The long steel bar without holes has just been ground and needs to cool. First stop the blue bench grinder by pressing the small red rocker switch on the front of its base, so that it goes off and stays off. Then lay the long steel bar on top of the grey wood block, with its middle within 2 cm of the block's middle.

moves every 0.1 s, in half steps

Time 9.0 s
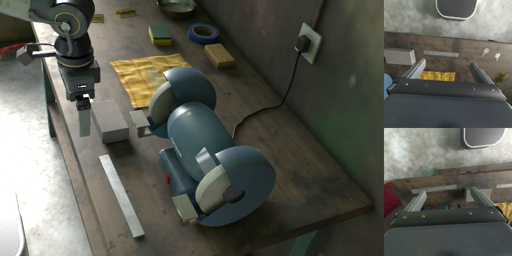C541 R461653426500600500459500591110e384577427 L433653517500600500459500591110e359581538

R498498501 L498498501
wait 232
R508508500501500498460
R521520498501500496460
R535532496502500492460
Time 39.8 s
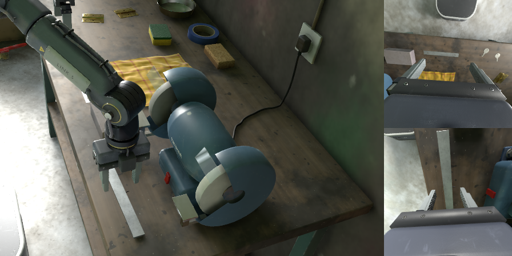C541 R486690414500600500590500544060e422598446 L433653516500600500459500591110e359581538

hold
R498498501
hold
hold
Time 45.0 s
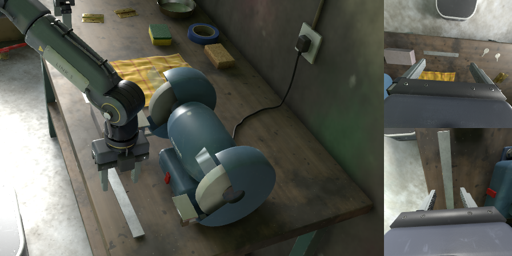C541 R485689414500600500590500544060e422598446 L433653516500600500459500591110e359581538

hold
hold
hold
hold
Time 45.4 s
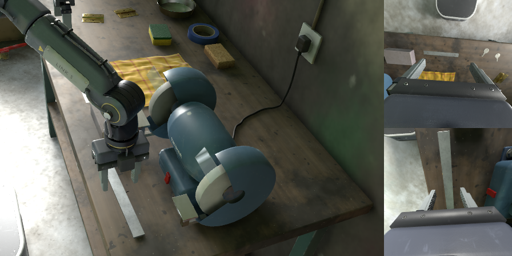C541 R485689414500600500590500544060e422598446 L433653516500600500459500591110e359581538

hold
hold
hold
hold
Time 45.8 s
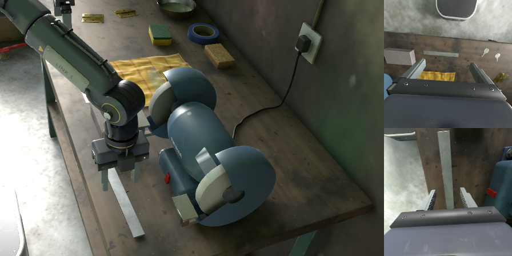C541 R485689414500600500590500544060e422598446 L433653516500600500459500591110e359581538

hold
hold
hold
hold
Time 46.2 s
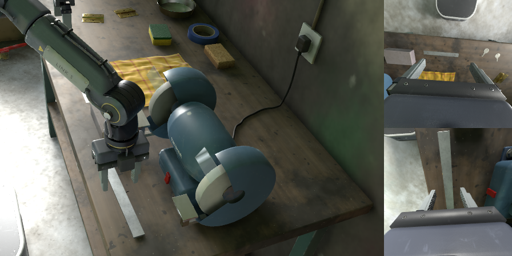C541 R485689414500600500590500544060e422598446 L433653516500600500459500591110e359581538

hold
hold
hold
hold
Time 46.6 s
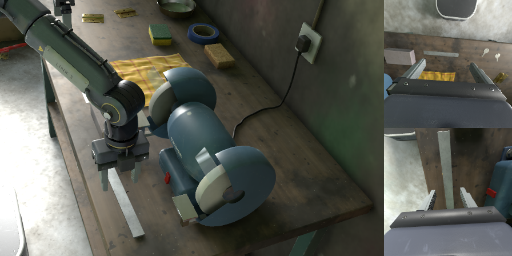C541 R485689414500600500590500544060e422598446 L433653516500600500459500591110e359581538

R498498501
R497508503
R497520503
R497530503498500499500
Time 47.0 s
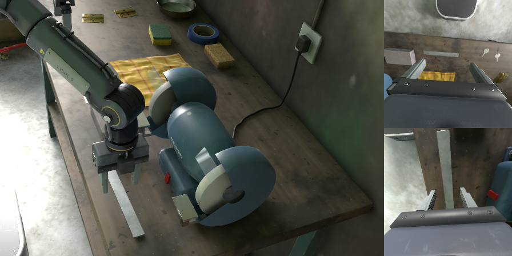C541 R485692414500600500590500544060e422599446 L433653516500600500459500591110e359581538

R497532503
R497524503
R498514501
hold
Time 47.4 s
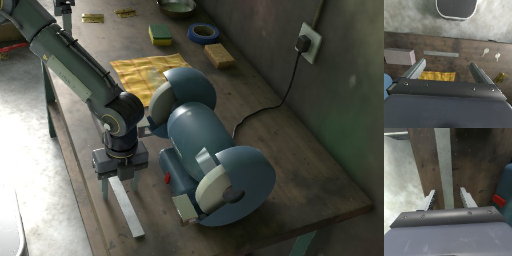C541 R485697414500600500590500544060e424601447 L433653516500600500459500591110e359581538

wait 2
R498498501500500500460
R498498501500500500460
R498498501500500500460
hold
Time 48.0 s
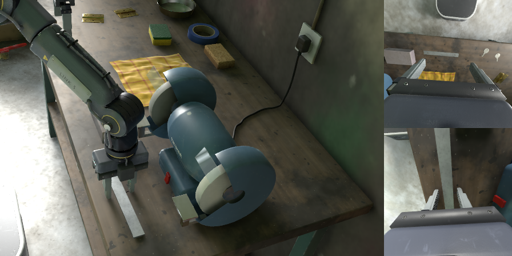C541 R485698415500600500590500544037e424601447 L433653516500600500459500591110e359581538

R498498501500500500460
R498498501500500500471
hold
hold
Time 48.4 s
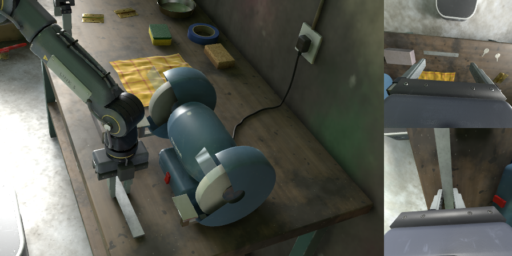C541 R485698415500600500590500544025e424601447 L433653516500600500459500591110e359581538

R498490501
R497476503
R495454511
R491434524
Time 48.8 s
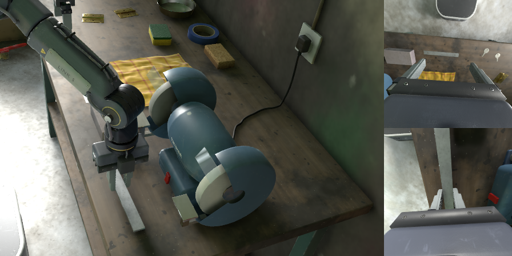C541 R485691416500600500590500545025e422599447 L433653516500600500459500591110e359581538

R481432544501502498500
R469438568
R462456585500502500500e453462540
R458476592
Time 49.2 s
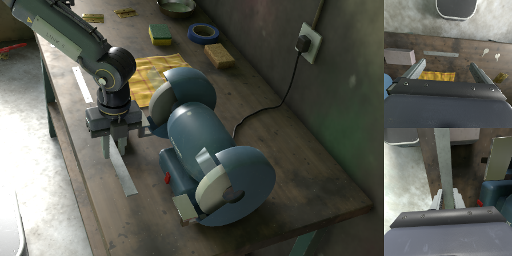C541 R480681429501600500590500543025e412590453 L433653516500600500459500591110e359581538

R459492596500502500500
R463498597
R468502599500502500500
R476504601
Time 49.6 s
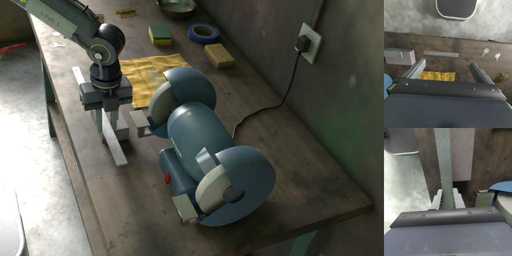C541 R472681452501600500591500542025e404585461 L433653516500600500459500591110e359582538

R483504597500502500500
R489500586
R495498567
R498496548
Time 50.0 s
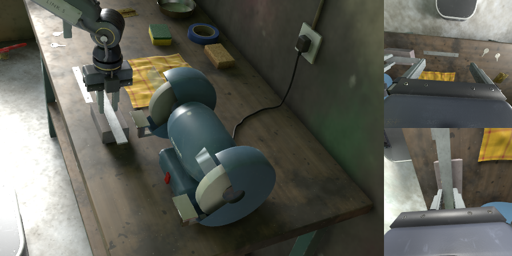C541 R471682469500600499591500541025e401586470 L433653517500600500459500591110e359581538

R498496527
hold
R498496501500502500500
hold
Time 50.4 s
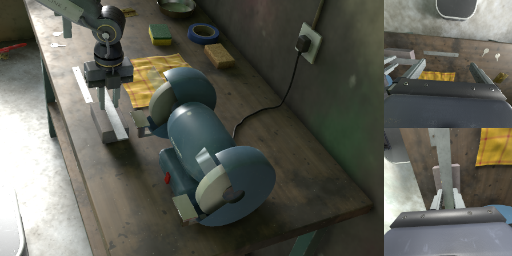C541 R471682471500600500591500540025e401586471 L433653517500600500459500591110e359581538

R498496499500500500500
R498502499
R498512501
R496520501
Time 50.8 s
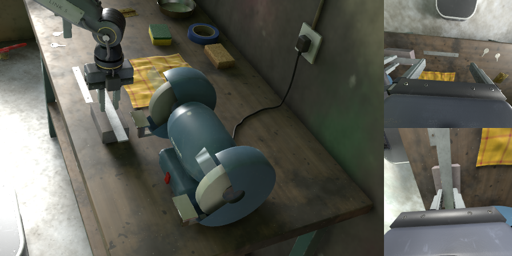C541 R471684471500600500591500541025e402586471 L433653517500600500459500591110e359581538

R496520501
R498516499
R498510499
R498504499
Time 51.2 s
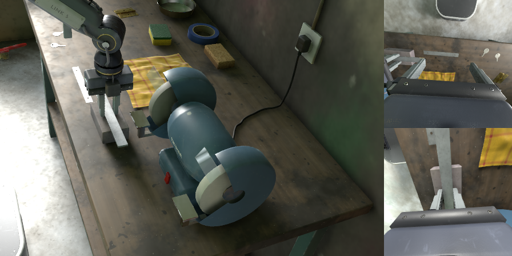C541 R471687471500600500591500541025e403588472 L433653517500600500459500591110e359581538

R498500501
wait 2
R498498499500500500535
hold
R498496499
Re500502506
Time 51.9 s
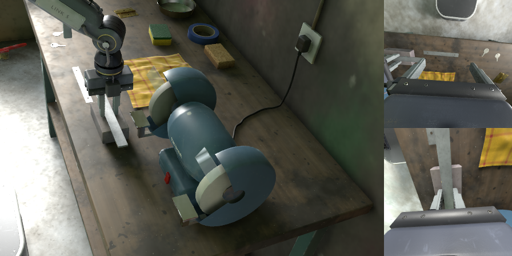C541 R471688471500600500591500541025e403588472 L433653517500600500459500591110e359581538

hold
R496496501
hold
R498492501
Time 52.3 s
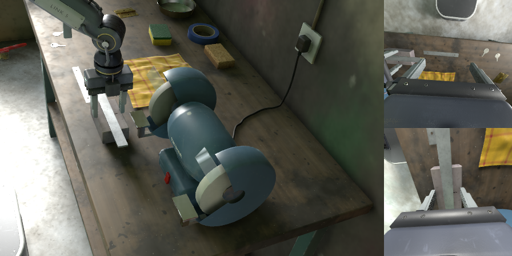C541 R470687471500600500591500541060e403588473 L433653517500600500459500591110e359581538

R498478501
R498460501
R498436501
R498416499
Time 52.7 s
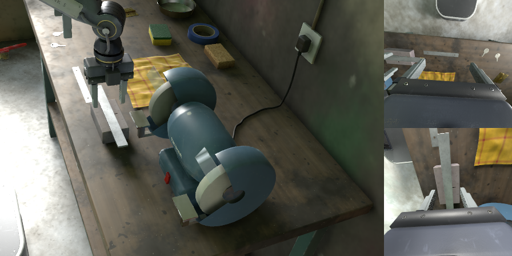C541 R471677471500600500591500541060e400585471 L433653517500600500459500591110e359581538

R498410501
R498412499
R498436499
R498456499
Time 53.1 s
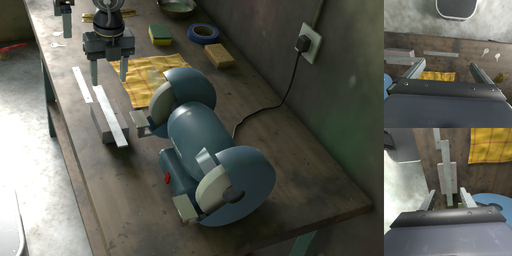C541 R471661471500600500591500541060e395582467 L433653517500600500459500591110e359581538

R498478501
R496492501
hold
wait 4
R498500499
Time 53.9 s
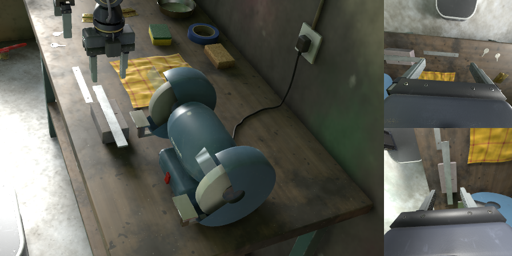C541 R470659471500600500591500541060e394581467 L433653517500600500459500591110e359581538

hold
hold
hold
hold
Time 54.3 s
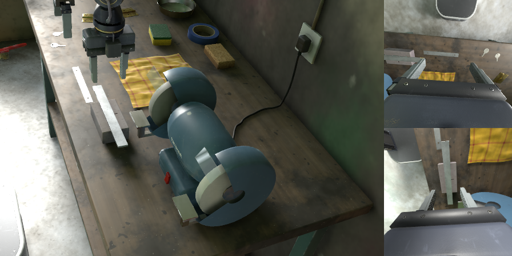C541 R471659471500600500591500541060e394581467 L433653517500600500459500591110e359581538

hold
hold
hold
hold
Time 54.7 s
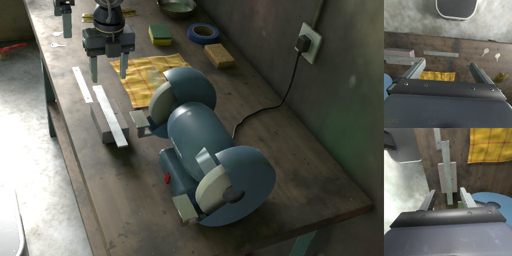C541 R471659471500600500591500541060e394581467 L433653517500600500459500591110e359581538

done
